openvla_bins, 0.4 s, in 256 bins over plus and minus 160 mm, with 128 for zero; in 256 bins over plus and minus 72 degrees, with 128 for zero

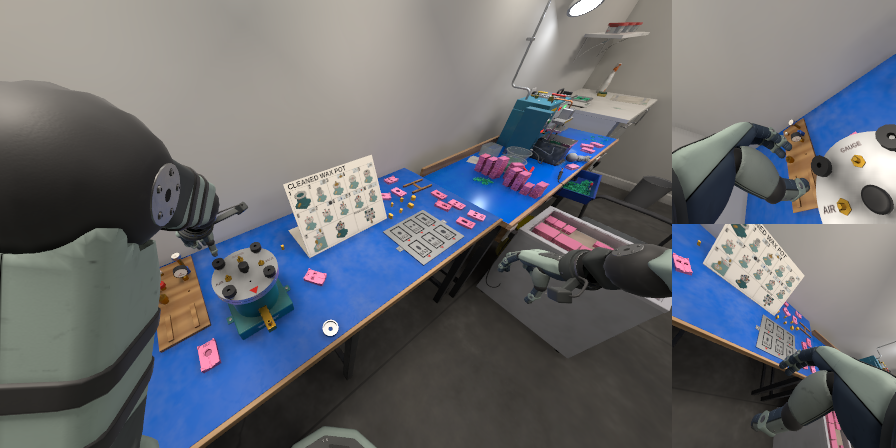R 394 127 489, 1 74 67, -9 -67 74, 65, tips 13 1 105, 20 78 106, 6 78 106, -8 34 56. L -323 61 563, 0 74 68, 84 37 -40, 39, tips 13 -14 105, 20 -65 105, 5 -65 105, -8 -34 55. Base. Camera 1501, 0 -74 -67

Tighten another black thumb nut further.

128 128 128 128 128 128 205 128 128 128 128 128 128 128 128 128 128 128 128 127 136 142 128 117 118 123 128 128 128 128 128 128 128 128 128 128 128 128 128 128 128
